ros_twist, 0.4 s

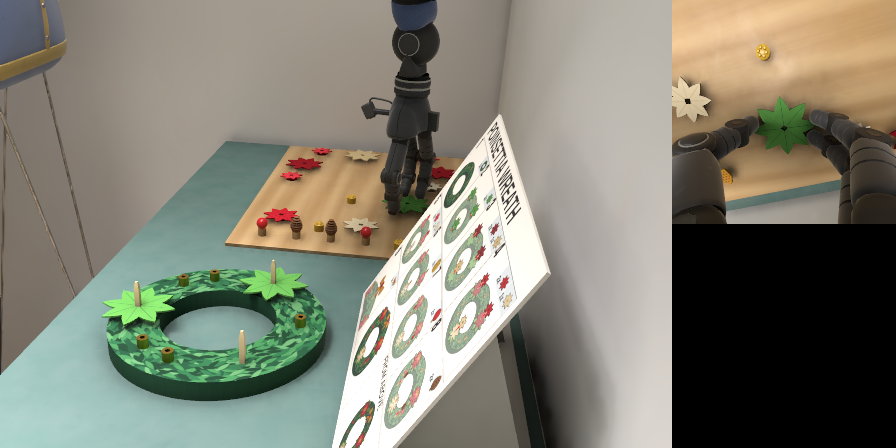R 819 13 31, 0 0 -100, 36 93 0, 65, tips 0 -45 177, 15 43 178, -15 43 178. Base. Camera 798 -1172 476, -7 92 -40, 99 10 3

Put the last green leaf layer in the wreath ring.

twist: {linear: {x: 0.000, y: 0.000, z: 0.000}, angular: {x: 0.00, y: 0.00, z: 0.00}}
gripper: {position: 0.038}
thumb: {thumb_x: 0.000, thumb_y: 0.034, thumb_z: 0.000}
index: {index_x: 0.000, index_y: -0.038, index_z: 0.000}
middle: {middle_x: 0.000, middle_y: -0.037, middle_z: 0.000}
cmd_vel: {linear: {x: 0.000, y: 0.000}, angular: {z: 0.000}}
